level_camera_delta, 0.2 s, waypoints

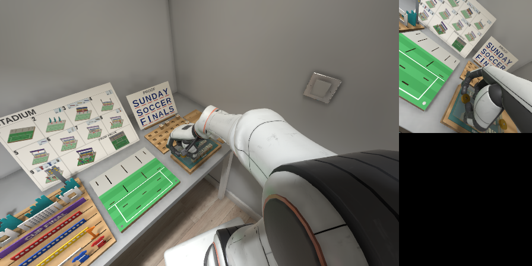R -67 594 468, 0 100 0, -72 0 70, 1, tips 10 50 156, 38 82 157, 9 63 98, -14 59 88, -31 58 80. Camera 637, 0 70 72, 100 0 0

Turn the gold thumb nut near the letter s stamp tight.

R500500500500500500499t510503497i494497497m500500500r500500499l500500500
